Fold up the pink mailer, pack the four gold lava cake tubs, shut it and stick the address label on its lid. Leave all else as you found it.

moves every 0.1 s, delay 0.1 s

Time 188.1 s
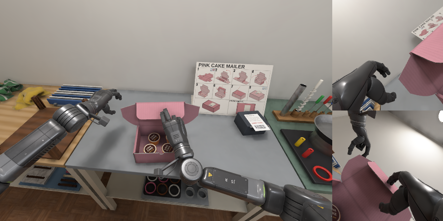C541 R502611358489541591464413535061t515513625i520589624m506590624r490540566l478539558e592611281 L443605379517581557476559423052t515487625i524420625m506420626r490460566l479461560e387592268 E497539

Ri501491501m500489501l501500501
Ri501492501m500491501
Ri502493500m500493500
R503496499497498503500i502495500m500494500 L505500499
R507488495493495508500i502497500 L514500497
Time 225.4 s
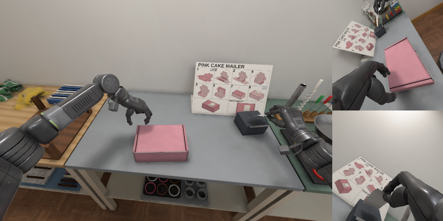C541 R610607367491557582494418557000t514539624i523549625m506551624r490543556l478542551e624600237 L469619366491600498405491471052t515487625i524420626m507420625r490459566l479461560e409575297 E497539

R444498493500501500500e490514504
R444498494501501500500e487516507
R443499494
R443498494500501500500
R443499494
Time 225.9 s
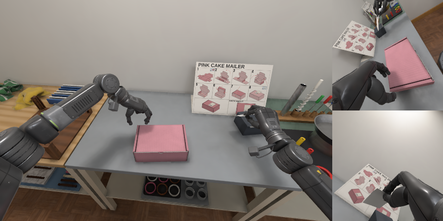C541 R583605364493557582495418557000t514539624i523549625m506551624r490543556l478542551e619606239 L469619366491600498405491471052t515487625i524420626m507420625r490459566l479461560e409575297 E497539

R444498494500501500500
R443499493e470525516
R442499493500501500500e466525517
R443499494500501500500e462524516
R443499494e457523515
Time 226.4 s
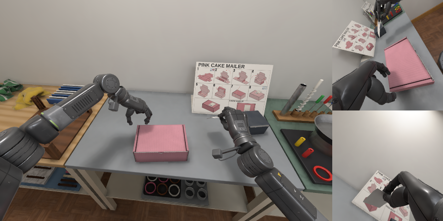C541 R555605361495557582496418557000t514539624i523549625m506551624r490543556l478542551e605618247 L469619366491600498405491471052t515487625i524420626m507420625r490459566l479461560e410575297 E497539

R444499493500501500500e455521513
R444499493e453519512
R445498494500501500500e451517511
R444499494e450514510
R444499494500501500500e456508513
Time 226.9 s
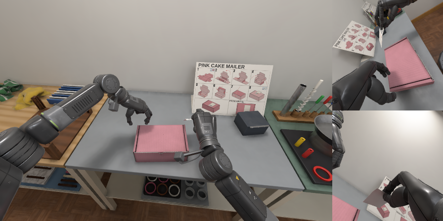C541 R527605358496557582497418557000t514539624i523549625m506551624r490543556l478542551e582629253 L469619366492600498405491471052t515487625i524420626m507420625r490459566l479461560e410575297 E497539

R446500494e468500521
R449502494e480494529
R457507495500501500500e485493527
R468514497t501514495i499492497m500494497e486496514
R480515499
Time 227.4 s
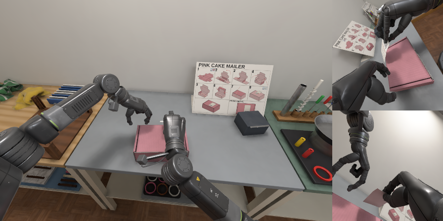C541 R501606355498557582498418557000t514539624i523549625m506551624r490543556l478542551e566629263 L470619366492600498405491471052t515487625i524420626m507420625r490459566l479461560e410575297 E497539

R492509499
hold
hold
hold
hold
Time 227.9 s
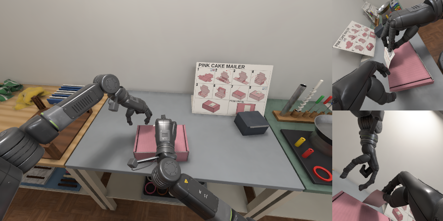C541 R496611355498557582498418557000t514539624i524548625m506551624r490543556l478542551e563629264 L470619366492600498405491471052t515487625i524420626m507420625r490459566l479461560e410575297 E497539

hold
R501499499
R502500499
hold
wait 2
R498499496
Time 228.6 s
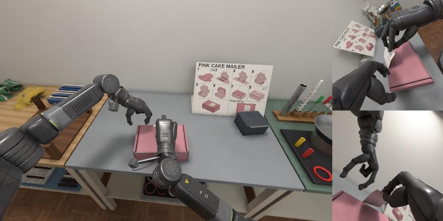C541 R496611355498558582498418558000t514539624i524548625m506551624r490543556l478542551e564629264 L470619366492600498405491471052t515487625i524420626m507420625r490459566l479461560e410575297 E497539

R496499493
R495502491
R497506491
R499512491
R500516491
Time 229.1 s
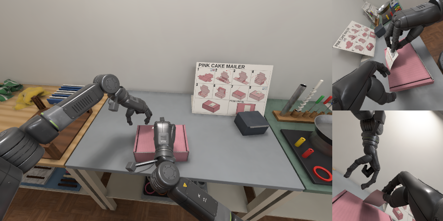C541 R495612352498558582498418557000t514539624i524548625m506551624r490543556l478542551e563630262 L470619366492600498405491471052t515487625i524420626m507420625r490459566l479461560e410575297 E497539

R500518489t502514494i497494497m499494496
R501517488
R501517488
R501517488 L502499499
R500518488e505502492 L510502499
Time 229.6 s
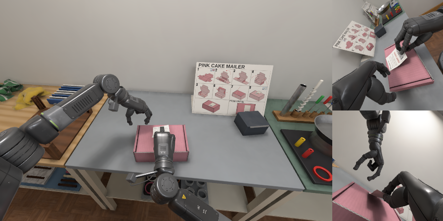C541 R495621347498557582498418557000t514538624i523547624m506551623r490543556l478542551e564632256 L470619366492600498405491471052t515487625i524420626m507420625r490459566l479461560e410575297 E497539

R501516490t503515495i499496499 L519505500
R501511494 L525506500
R501504497 L526506500
Ri498493497 L525506499
L523507499499500500500
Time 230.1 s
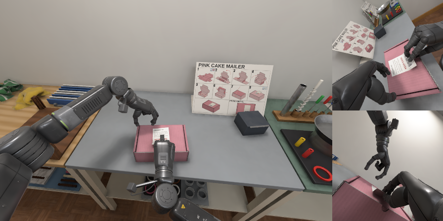C541 R495628343498557582498418557000t515539623i524549625m506551623r490543556l478542551e566632253 L478621366492600498405491471052t515487625i524420626m507420625r490459566l479461560e415576299 E497539

L519507499
L515508499
L509509499
L505510499
L502511499
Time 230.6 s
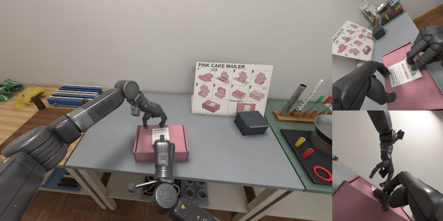C541 R495628343498558582498418558000t515539623i524549625m506551623r490543556l478542551e566632253 L487626366492600497405491471052t515487625i524420626m507420625r490459566l479461560e422578301 E497539

L501511499
L500507499
L499504498i500499500
L499503492e493500498
L499504486i500498500m499499500
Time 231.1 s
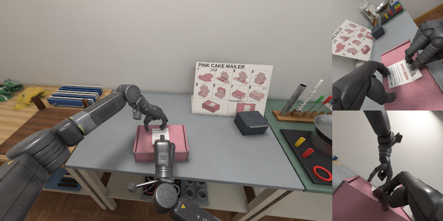C541 R495628344498558582498418558000t515539624i524549625m506551623r490543556l478542551e566632253 L487629366492600498405492471051t515487625i524421625m507420625r490459566l479461560e423580301 E497539

L500504481
L500504479m501501501
L500505478m502502501
Rt502513495i496490496m500494497 L501505478
L501506482m504506500
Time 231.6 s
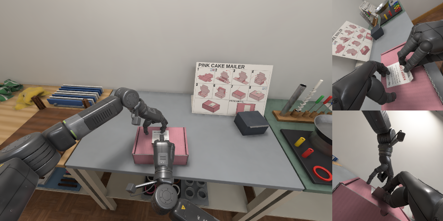C541 R494626343497557582498418557000t515540623i525551626m506552623r490543556l478542551e566632253 L487629361493600499405493470055t515487625i524419625m502415626r490459566l479461560e417581298 E497539

Rt501511496 Li500501500m505508500
Ri496484494 L502506491497503501500m507510499
Lm507511499
Lm508512499
Rt502511497i497485495 L501505492m508513499
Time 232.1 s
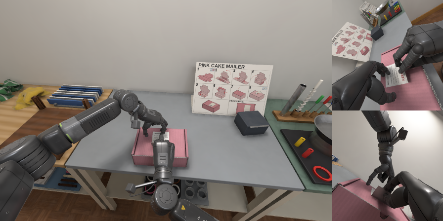C541 R494626342497557582499418557000t515540623i524554627m506553624r490543556l478542551e566632253 L487629358493600500405494469055t515487625i524420625m501414626r490459566l479461560e414582297 E497539

L501504494m508515498
L501503496m508516498
Rt502514495m499495498 L501502498m507517497
R502505504 L501501498
R502504504 L500500499m506517497
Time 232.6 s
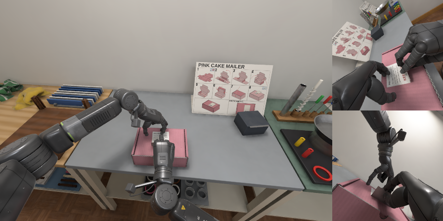C541 R494626342497558582499418557000t515539623i526554627m506552624r490543556l478542551e565632253 L487629360493600500405493469054t515487625i524420625m505416626r490459566l479461560e415582298 E497539

R502503503 L499499500m505517496
R501501502i496489496 L499496504m501502499
R500497500501500500500i498495498 L500494504m499492501
R500496498 L500492501m498490502
R500497496t502516495m500494497 L501491498500501500500m499492502
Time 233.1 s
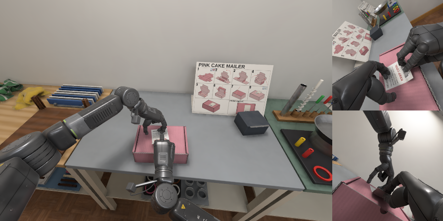C541 R494627343498558582498418558000t514539623i523548625m506552624r490543556l478542551e566632253 L487628361492600497405492471048t515487625i524420625m509428623r490459566l479461560e418581298 E497539

R500498494 L501492496500502500500m497495501
R500499494 L501495495500504500500
R501499494 L502497493500505500500
R501500494 L502499494500505500500
R500501494
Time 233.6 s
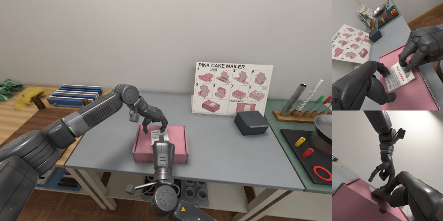C541 R494626341498557582499418557000t514540624i524549625m506552624r490543556l478542551e566633252 L487626359492600498403492476052t515487625i524420625m506419625r490459566l479461560e417580299 E497539

R500502494 L500499498
R500502494
R500501495t502515494i499496499m499493496 L500499499
hold
hold
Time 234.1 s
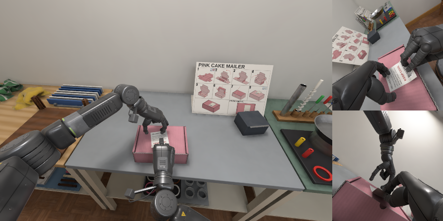C541 R494627339498557582499418557000t514540624i524549625m506552624r490543556l478542551e566633250 L488626358492600498403492478052t515487625i524420625m506419625r490459566l479461560e417580299 E497539

hold
hold
L501499499
L502499499
hold
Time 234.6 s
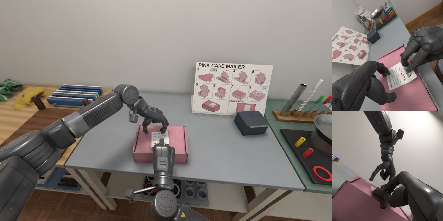C541 R494627338498557582499418557000t515541623i524551626m506552624r490543556l478542551e566633250 L488626358492600498403492478052t515487625i524420625m506419625r490459566l479461560e417580299 E497539

L501499499
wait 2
R500499502500501500500 L500499502500499500500
R500499505500503500500 L499500506
R500499507500504500500 L499500508501498500500
R500499507501504500500t501514494m500492495 L499500508
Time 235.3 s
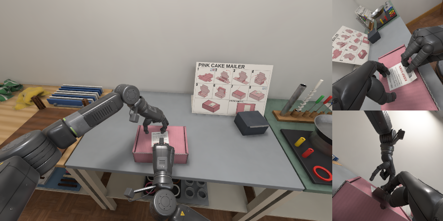C541 R494627339499557582499418557000t515541623i524550626m506553624r490543556l478542551e565633250 L488626359492600498403492477052t515487625i524420625m506419625r490459566l479461560e418580299 E497539

R500499506501504500500 L500500505
R500498506500504500500 L501499502500499500500
R500499506500504500500 L501499499
R500499506500503500500 L500499499
R500499503500502500500
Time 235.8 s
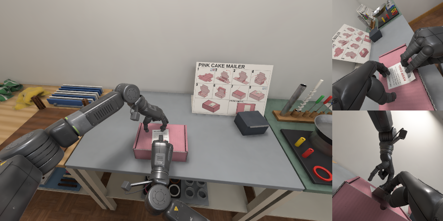C541 R494627343505557582503418557000t515541623i524550626m507553624r490543556l478542551e560633252 L488626362492600498403492476052t515487625i524420625m506419625r490459566l479461560e419580300 E497539

hold
hold
L487498498500502500500
L472496498500503500500e481496494
R500499500 L463496497500503500500
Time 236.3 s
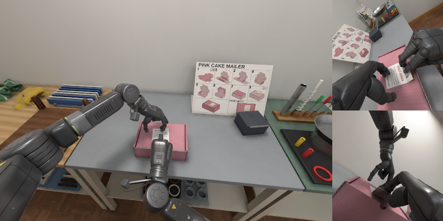C541 R494627344506557582504418557000t515541623i524550626m507553624r490543556l478542551e559633252 L486626361492600498403492476052t515487625i524420625m506419625r490459566l479461560e418580299 E497539

L465496496500503500500
L471500493500503500500
Ri499495499m499491495 L477502491
L485506489
L491508490500501501500
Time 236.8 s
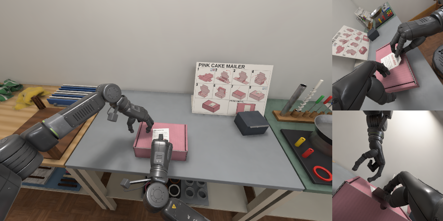C541 R494627344506557582504418557000t515541623i524551626m507553624r490543556l478542551e559633252 L470626359492600499402492481052t515487625i524420625m506419625r490459566l479461560e408580294 E497539

L496511493
L499511496
L500507498
hold
hold
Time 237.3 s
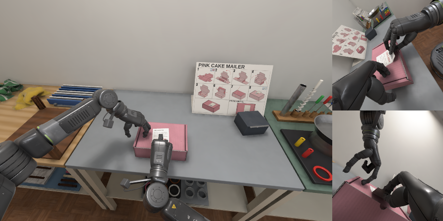C541 R494627344506557582504418557000t515541623i525550626m507552624r490543556l478542551e559633253 L468630357492600500402492482052t515487625i523421625m506420625r490459566l479461560e405582292 E497539

R501498500 Lm501500501
R501496501 L500503499499500501500i500499500
R501494501
R501493502
R501493502500501500500
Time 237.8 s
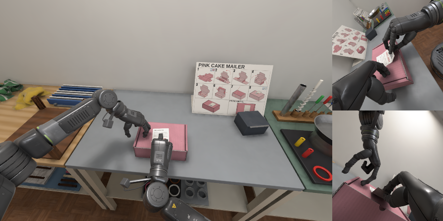C541 R494626344506557582504418557000t515541623i525550626m507552624r490543556l478542551e559633253 L468630357492600499402492482052t515487625i523420625m506420625r490459566l479461560e405582292 E497539

R501493502 Li501499501
R501493502 Lm501499502
R501493502 Li501498501
R501494502
R501494502 Li500498500
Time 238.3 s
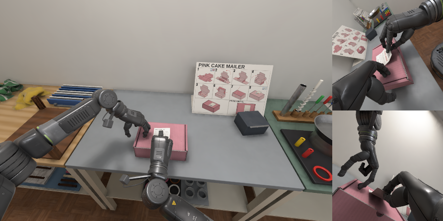C541 R494623345507557582505418557000t515541623i525550626m507552624r490543556l478542551e558633254 L468630357492600500402492482052t515487625i524420626m507420625r490459566l479461560e405582292 E497539

R501494503
R501493503 Lm500498501
R500494502t501515494m498491494e501498506
R500494502e501498506
R501494503 Li500500499
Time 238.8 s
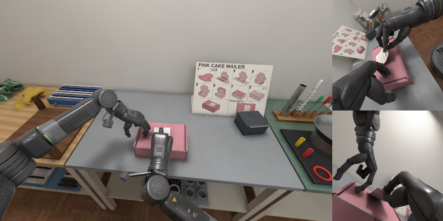C541 R494620347507557582505418557000t515541623i525550626m506552624r490543556l478542551e557632255 L468630357492600500402493482053t515487625i524419626m506420626r490459566l479461560e405582292 E497539

R501494503 L500504499m500498500
R501493502
R501493502 Li500501500
R501493502 Lm500497501
R501494503
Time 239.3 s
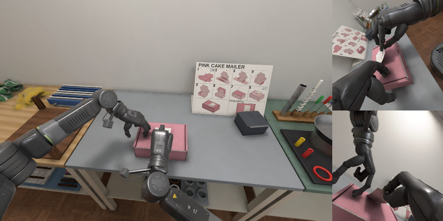C541 R494617348507557582505418557000t514541623i525550626m504552623r490543556l478542551e557632257 L468630357492600499402492482053t515487625i524419625m506420625r490459566l479461560e405582292 E497539

R501494503
R501494503 Lm501497502
R501493502
R501494502
R501494502
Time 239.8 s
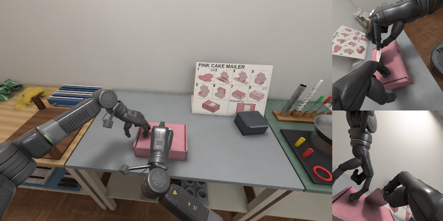C541 R494614350507557582505418557000t514541623i525550626m504552623r490543556l478542551e556631259 L468630357492600499402492482052t515487625i524420625m506420625r490459566l479461560e405582292 E497539

R501494502
R501493502
R501494502
R501494503
R501494503
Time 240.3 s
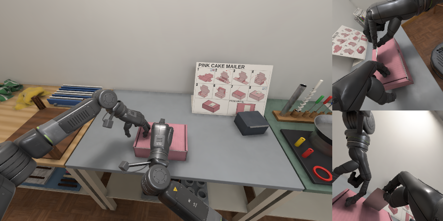C541 R494612351507557582505418557000t514541623i525550626m504552623r490543556l478542551e555631260 L468630357492600500402492482052t515487625i524420625m507420625r490459566l479461560e405582292 E497539

R501493502
R501493502 Lm500496501
R501493502 Lm500496502
R501494503
R501494502i498494498m501492495 Lm500496502
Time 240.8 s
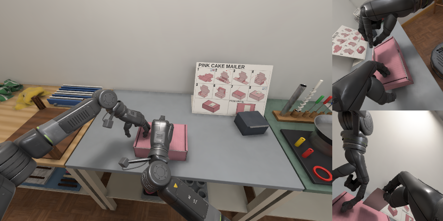C541 R495609352507557582505418557000t514541623i525550626m504552623r490543556l478542551e555630261 L468630357492600500402492482052t515487625i524420625m506420625r490459566l479461560e405582292 E497539

R501494502
R501495501
hold
R501499500
hold
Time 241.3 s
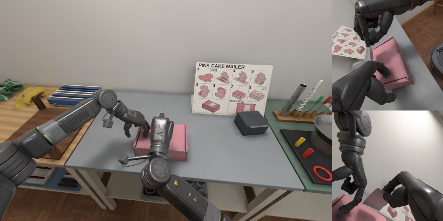C541 R495607353507557582505418557000t514541623i525550626m506552623r490543556l478542551e554630262 L468630357492600500402492482052t515487625i524420625m506420625r490459566l479461560e405582292 E497539

hold
hold
Lm500495501
R501500500
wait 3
R500503504
R499507507500501500500
R499509508 Lm500496502
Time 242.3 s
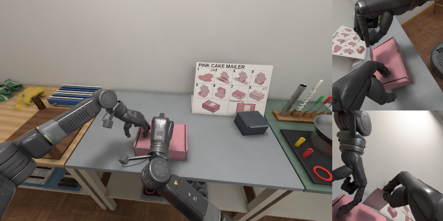C541 R495607354507557582505418557000t514541623i525550626m506552623r490543556l478542551e554630263 L468630357492600499402492482052t515487625i524420625m506419625r490459566l479461560e405582292 E497539

R499509506500502500500
R500509504
R500509502t501516493
R500509497
R500509492
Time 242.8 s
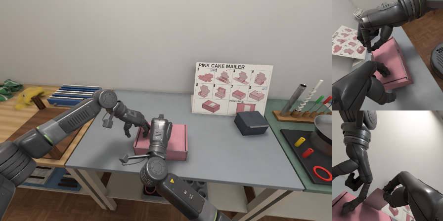C541 R494612357509557582506418557000t514541623i525550626m506552623r490543556l478542551e553630263 L468630357492600500402492482052t515487625i524420625m506420625r490459566l479461560e405582292 E497539

R500509489
R500510489e505503493
R500512489e505503494 Lm501495502
R500513490
R500513491
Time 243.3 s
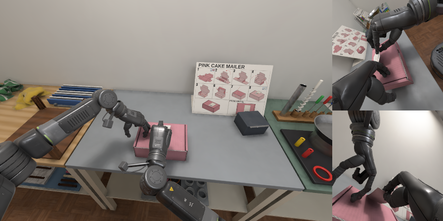C541 R493617352509557582506418557000t514541623i525550626m506552623r490543556l478542551e555631260 L468630357492600500402492482052t515487625i524420625m506420625r490459566l479461560e405582292 E497539

R500513492
R500513493
R500513494
R501512495
R501511496 Lm500495501
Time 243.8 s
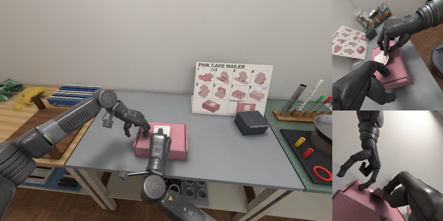C541 R493624348509557582506418557000t514541623i525550626m506552623r490543556l478542551e556632256 L468630357492600500402492482052t515487625i524420625m507420625r490459566l479461560e405582292 E497539

R501507498
hold
hold
L505498501
L510492504
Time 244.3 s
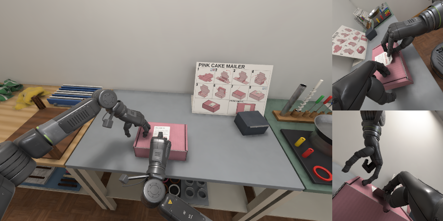C541 R493627347509557582506418557000t514541623i525550626m506552623r490543556l478542551e556632255 L467630357492600500402492482052t515487625i524420625m506419625r490459566l479461560e405582292 E497539

L519489510
L525489514m500502499
L531493514m500504499
L532496513500499500500m500504499e529493515
L532500511
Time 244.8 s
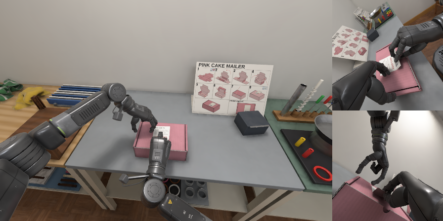C541 R493627347509557582506418557000t514541623i525550626m506552623r490543556l478542551e556632254 L476626361491600498402491482054t515487625i524420625m506417626r490459566l479461560e414580297 E497539

L528502508
L518507503
L508508501
L501509499
L500508499
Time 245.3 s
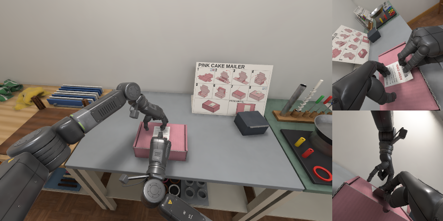C541 R493628347509557582506418557000t514541623i525550626m506552623r490543556l478542551e556632254 L487629365492600498402491481053t515487625i524420625m506419625r490459566l479461560e424579301 E497539

L499507499
hold
Rt502516493i497493497
Li500498501
Lm500498502
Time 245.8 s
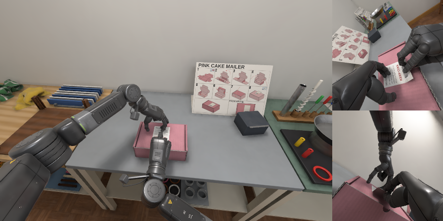C541 R493628347509557582506418557000t514541623i525551626m506552623r490543556l478542551e556632255 L488630366493600499402493481051t515487625i524421625m506421624r490459566l479461560e424580301 E497539

Li499497501
Lm500497502
L498502499
L498497499i500496500
L499493495m500497501
